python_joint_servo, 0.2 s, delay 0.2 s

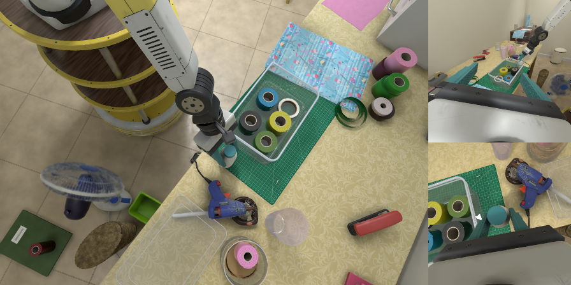R joints -2 47 -9 101 142 -4 36, 730 -199 81, 46 -4 -89, -7 -100 0, 49. L joints 43 32 0 102 69 78 24, 606 315 323, 55 -78 -28, -83 -49 -28, 110. Camera 760 -370 743, -12 26 -96, 81 59 5
right.servo_j([-0.032, 0.822, -0.151, 1.771, 2.479, -0.074, 0.635])
right.gripper.move(0.049)
left.servo_j([0.753, 0.553, 0.003, 1.783, 1.204, 1.358, 0.424])
left.gripper.move(0.110)

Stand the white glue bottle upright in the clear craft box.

right.servo_j([-0.021, 0.804, -0.133, 1.773, 2.476, -0.092, 0.631])
right.gripper.move(0.039)
